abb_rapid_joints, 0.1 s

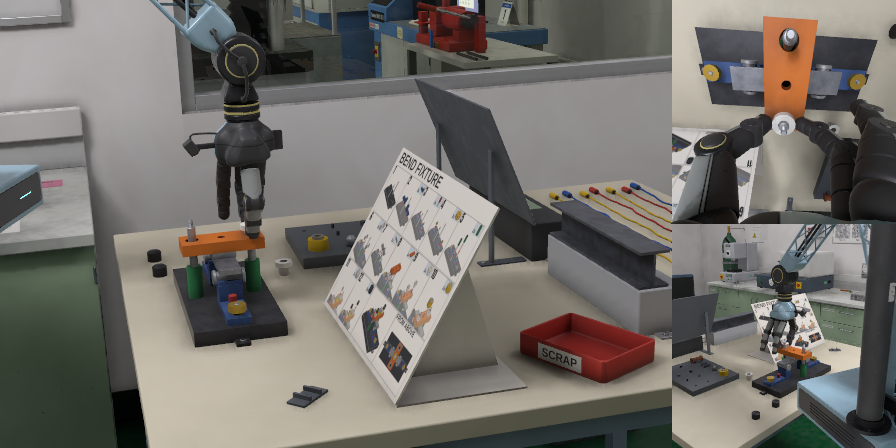R joints 22 26 30 117 -20 42 -91, 625 26 150, 0 0 -100, -36 93 0, 29, tips 0 -28 176, 30 95 176, 0 25 178, -30 99 175. Torso joints 473. Base. Camera 1009 -1709 642, -13 95 -27, 99 12 -4
MoveAbsJ [22.1,26.3,30.0,116.9,-19.6,41.6,-91.2], vmax, fine, tool0;
g_MoveTo 29.1;
Set_thumb [0.0,-27.8,175.8];
Set_index [30.3,94.6,176.3];
Set_middle [0.0,24.6,177.9];
Set_ring [-30.3,99.0,175.1];
Set_torso [473.5];
Set_base [0.0,0.0,0.0];

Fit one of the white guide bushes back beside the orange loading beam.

MoveAbsJ [22.1,26.3,30.0,117.0,-19.7,41.5,-91.1], vmax, fine, tool0;
g_MoveTo 33.2;
Set_thumb [0.0,-30.8,175.8];
Set_index [30.3,94.7,176.2];
Set_middle [0.0,27.6,177.9];
Set_ring [-30.3,99.2,175.2];
